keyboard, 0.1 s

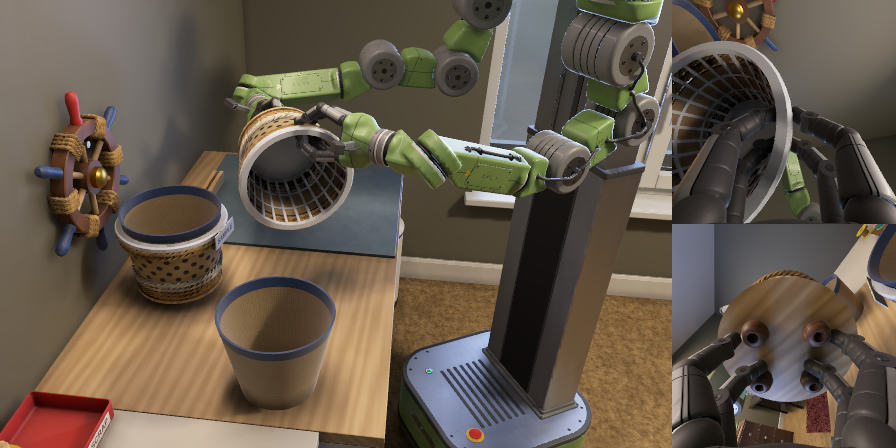R -114 528 1173, 29 4 -96, -45 89 -10, 93, tips 18 -54 147, 18 55 146, -18 31 145, -18 -28 145. L -47 447 1048, -82 4 57, 11 -97 23, 5, tips 19 12 146, 18 -9 145, -18 -8 145, -18 5 145. Base. Camera 1613, 1 53 85, 100 -2 0

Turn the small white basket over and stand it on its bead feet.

R> a2 w7 z26 thumb 0 -2 0 index 0 4 0 middle 0 11 -1 ring 0 -14 -2 L> x5
